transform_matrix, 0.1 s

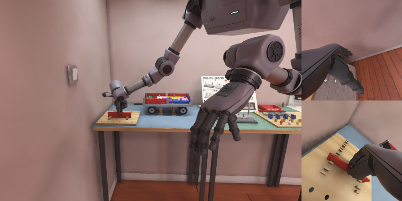R 404 -562 34, 0 0 -100, -41 -91 0, 1, tips 15 38 124, 21 54 125, 5 54 125, -11 40 66, -27 38 59. L 340 301 222, -1 9 -100, -100 4 2, 96, tips 15 12 123, 26 -105 124, 5 -106 125, -16 -106 122, -40 -102 103. Base. Camera 620 599 415, -35 -90 -24, -93 36 0
right matrix: 0.914 -0.406 0.000 0.404 -0.406 -0.914 -0.002 -0.562 0.001 0.002 -1.000 0.034; gripper: 0.001; thumb: 0.015 0.038 0.124; index: 0.021 0.054 0.125; middle: 0.005 0.054 0.125; ring: -0.011 0.040 0.066; little: -0.027 0.038 0.059
left matrix: -0.044 -0.999 -0.013 0.340 -0.995 0.043 0.092 0.301 -0.091 0.017 -0.996 0.222; gripper: 0.096; thumb: 0.015 0.012 0.123; index: 0.026 -0.105 0.124; middle: 0.005 -0.106 0.125; ring: -0.016 -0.106 0.122; little: -0.040 -0.102 0.103
base: 0.000 0.000 0.000

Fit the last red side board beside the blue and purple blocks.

right matrix: 0.914 -0.406 0.000 0.404 -0.406 -0.914 -0.003 -0.562 0.001 0.002 -1.000 0.035; gripper: 0.000; thumb: 0.016 0.050 0.120; index: 0.021 0.049 0.123; middle: 0.005 0.050 0.123; ring: -0.011 0.040 0.063; little: -0.027 0.038 0.056
